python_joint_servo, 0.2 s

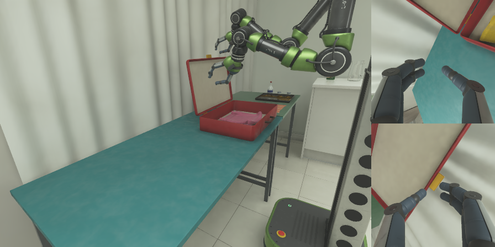R joints -11 27 102 -28 -112 -31, 715 -170 503, 81 1 -59, 47 61 64, 26, tips 0 -22 146, 12 21 147, -12 21 147. L joints 5 -8 123 14 -99 13, 539 223 358, 82 0 -58, -54 -34 -77, 33, tips 0 26 146, 12 -24 147, -12 -24 147. Torso joints 845. Base. Camera 60 1122 473, 57 -76 -33, -81 -59 -4
right.servo_j([-0.189, 0.479, 1.788, -0.493, -1.950, -0.535])
right.gripper.move(0.026)
right.move_thumb(0.000, -0.022, 0.146)
right.move_index(0.012, 0.021, 0.147)
right.move_middle(-0.012, 0.021, 0.147)
left.servo_j([0.083, -0.135, 2.145, 0.248, -1.731, 0.231])
left.gripper.move(0.033)
left.move_thumb(0.000, 0.026, 0.146)
left.move_index(0.012, -0.024, 0.147)
left.move_middle(-0.012, -0.024, 0.147)
torso.move(0.845)
base.move(0.000, 0.000, 0.000)

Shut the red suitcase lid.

right.servo_j([-0.202, 0.517, 1.734, -0.597, -1.937, -0.724])
